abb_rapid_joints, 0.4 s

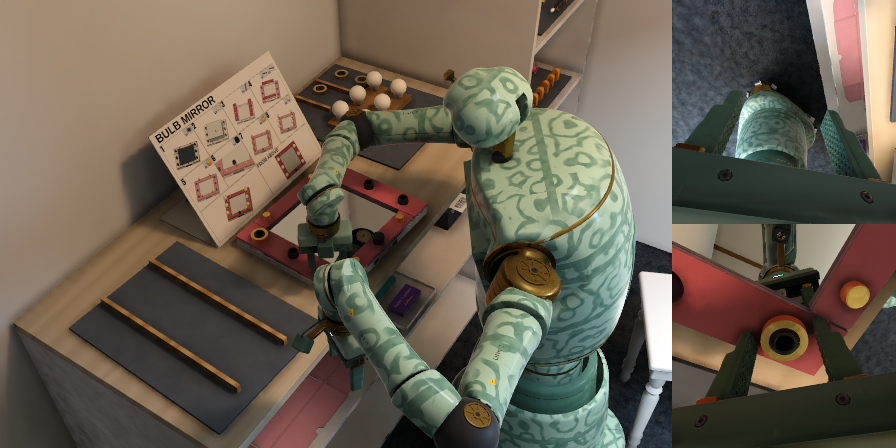R joints 95 16 -79 101 -142 124 126, 484 -17 827, -1 0 -100, -100 -9 1, 52. L joints 121 73 -87 127 147 -124 -52, 425 315 929, 1 0 -100, 49 -87 1, 72. Torso joints 171. Base. Camera 335 1131 2029, 8 -73 -68, -100 -6 -5
T_ROB_R: MoveAbsJ [95.4,15.5,-79.0,101.4,-141.9,123.9,125.5], vmax, fine, tool0;
T_ROB_R: g_MoveTo 52.3;
T_ROB_L: MoveAbsJ [121.1,73.1,-86.8,127.3,146.6,-124.5,-51.6], vmax, fine, tool0;
T_ROB_L: g_MoveTo 72.0;
Set_torso [171.3];
Set_base [0.0,0.0,0.0];

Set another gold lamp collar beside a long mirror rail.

T_ROB_R: MoveAbsJ [98.9,15.2,-77.7,101.3,-139.8,126.5,124.7], vmax, fine, tool0;
Set_base [0.2,-0.2,0.0];
